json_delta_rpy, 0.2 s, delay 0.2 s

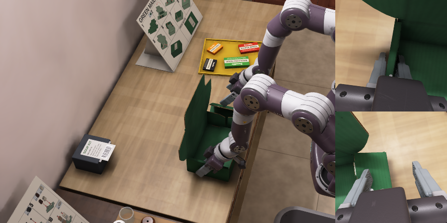R 496 -202 110, 56 -1 -83, -3 -100 0, 79. L 507 121 32, 56 14 -82, -1 -98 -17, 22. Base. Camera 189 1063 1489, 27 -61 -75, -94 -33 -7

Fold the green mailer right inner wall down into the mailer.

{"right": {"position": {"x": 0.7, "y": 26.8, "z": -0.7}, "grip": 0.85}, "left": {"grip": 0.20}}
